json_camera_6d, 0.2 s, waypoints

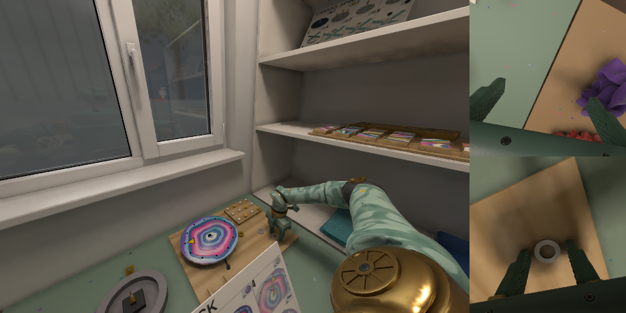R 191 361 722, 0 93 36, 48 31 -82, 48. L -456 379 125, 0 94 35, -66 26 -70, 110. Base. Camera 612, 0 -94 -35
{"right": {"position": [0.191, 0.361, 0.722], "rotation": [0.877, -0.174, 0.449, 0.481, 0.313, -0.819], "gripper": 0.048}, "left": {"position": [-0.456, 0.379, 0.125], "rotation": [0.751, 0.229, -0.620, -0.661, 0.261, -0.704], "gripper": 0.110}, "base": [0.000, 0.000, 0.000]}

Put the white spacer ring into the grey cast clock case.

{"right": {"position": [0.191, 0.360, 0.722], "rotation": [0.880, -0.166, 0.446, 0.476, 0.318, -0.820], "gripper": 0.024}, "left": {"position": [-0.456, 0.379, 0.126], "rotation": [0.751, 0.230, -0.619, -0.661, 0.261, -0.704], "gripper": 0.110}, "base": [0.000, 0.000, -0.001]}
